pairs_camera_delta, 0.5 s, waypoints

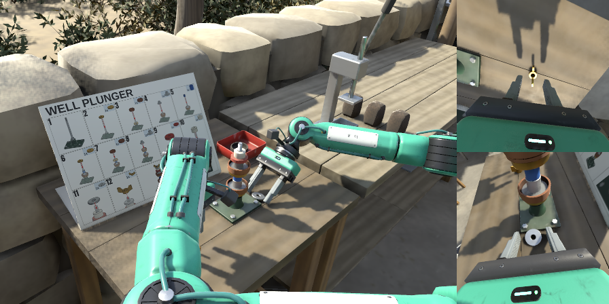R 82 112 1016, -57 81 -12, -70 -41 58, 56. L -84 182 827, -5 84 55, -60 41 -68, 45. Camera 654, 5 -84 -54

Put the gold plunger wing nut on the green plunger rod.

R: position x=+0 y=-3 z=-2 rotation rx=+0.1 ry=+0.2 rz=+0.1 grip=-33 | L: position x=+0 y=+0 z=+0
